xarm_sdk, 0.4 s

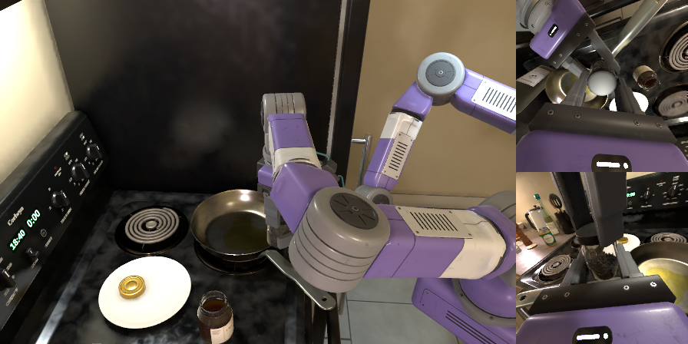R 400 310 162, 36 93 -9, 93 -36 0, 50. L 398 307 215, 0 0 -100, -30 95 0, 50. Camera -84 773 786, 62 -53 -58, -65 -76 -1
right.set_servo_cartesian([399.6, 310.5, 162.1, -179.3, -84.9, 68.3])
right.set_gripper_position(456)
left.set_servo_cartesian([397.7, 306.5, 214.7, -179.8, 0.0, -162.7])
left.set_gripper_position(452)

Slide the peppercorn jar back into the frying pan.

right.set_servo_cartesian([398.5, 310.5, 162.6, -180.0, -85.0, 70.1])
right.set_gripper_position(367)
left.set_servo_cartesian([397.9, 306.6, 213.8, -179.8, 0.0, -170.9])
left.set_gripper_position(357)
